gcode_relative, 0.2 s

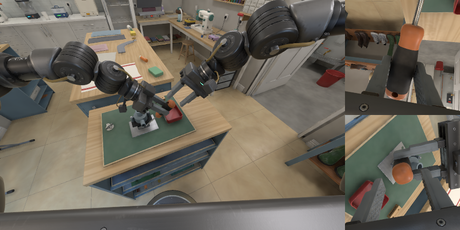R 440 -31 287, 0 66 -75, 0 75 66, 52. L 440 12 240, 0 -75 -66, 100 0 0, 33. Base. Head -2 50. Camera 128 -3 568, 65 -3 -76, -4 -100 0

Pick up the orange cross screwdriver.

T2 G91 G1 X0.0 Y0.0 Z0.0 A0.0 B0.0 C0.0 S1.0
M100 (base) 0.0 0.0 0.5
